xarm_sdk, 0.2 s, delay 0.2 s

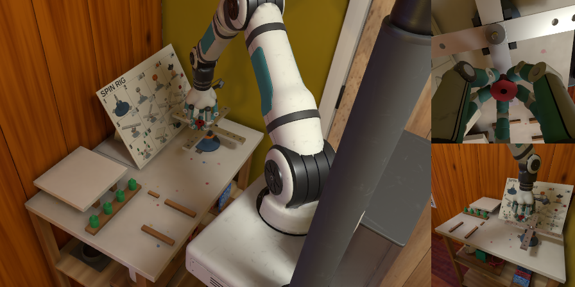R 556 -302 133, 0 1 -100, -55 84 1, 28, tips 0 -21 146, 21 -7 146, 13 18 146, -14 18 146, -20 -6 146. Base. Camera -114 534 952, 44 -62 -65, -78 -62 7
arm.set_servo_cartesian([556.3, -302.1, 133.2, 179.4, 0.5, -146.7])
arm.set_gripper_position(149)
arm.move_thumb(0.0, -21.2, 145.8)
arm.move_index(20.9, -7.3, 145.9)
arm.move_middle(12.6, 18.0, 146.3)
arm.move_ring(-13.7, 17.7, 146.1)
arm.move_little(-19.9, -6.0, 145.9)
base.move(0.0, 0.0, 0.0)

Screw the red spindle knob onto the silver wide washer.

arm.set_servo_cartesian([564.2, -361.0, 125.6, 179.8, 0.2, -139.3])
arm.set_gripper_position(70)
arm.move_thumb(0.0, 2.2, 131.3)
arm.move_index(-10.1, 6.7, 123.9)
arm.move_middle(-7.8, -9.3, 122.3)
arm.move_ring(9.3, -8.3, 123.1)
arm.move_little(12.0, 1.3, 122.9)
base.move(-0.1, -0.2, 0.0)
